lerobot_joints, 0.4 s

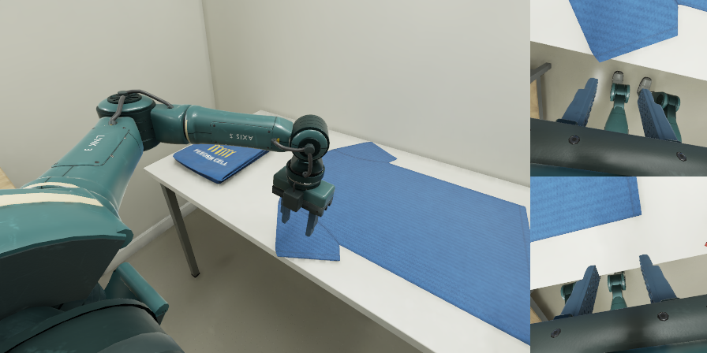R joints 100 43 -105 90 -83 82 -135, 508 -230 955, -1 -1 -100, 0 -100 1, 50. L joints 89 51 -93 113 -91 88 -119, 418 206 943, -1 1 -100, 0 -100 -1, 50. Torso joints 395. Base. Head 37 37. Camera 99 52 1336, 63 48 -61, 60 -80 0
{"right_j1.pos": 99.6, "right_j2.pos": 43.1, "right_j3.pos": -105.0, "right_j4.pos": 90.1, "right_j5.pos": -82.9, "right_j6.pos": 82.1, "right_j7.pos": -134.5, "right_grip.pos": 45, "left_j1.pos": 89.2, "left_j2.pos": 51.3, "left_j3.pos": -92.5, "left_j4.pos": 112.7, "left_j5.pos": -91.2, "left_j6.pos": 87.9, "left_j7.pos": -118.6, "left_grip.pos": 46, "t1.pos": 394.5, "forward.pos": 0.0, "left.pos": 0.0, "turn_left.pos": 0.0, "pan.pos": 37.2, "tilt.pos": 37.3}

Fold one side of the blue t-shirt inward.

{"right_j1.pos": 92.2, "right_j2.pos": 38.9, "right_j3.pos": -106.2, "right_j4.pos": 81.0, "right_j5.pos": -85.9, "right_j6.pos": 76.2, "right_j7.pos": -138.8, "right_grip.pos": 45, "left_j1.pos": 83.7, "left_j2.pos": 51.6, "left_j3.pos": -95.6, "left_j4.pos": 107.4, "left_j5.pos": -96.8, "left_j6.pos": 81.7, "left_j7.pos": -123.4, "left_grip.pos": 46, "t1.pos": 394.7, "forward.pos": 0.0, "left.pos": 0.0, "turn_left.pos": 0.0, "pan.pos": 37.2, "tilt.pos": 37.3}
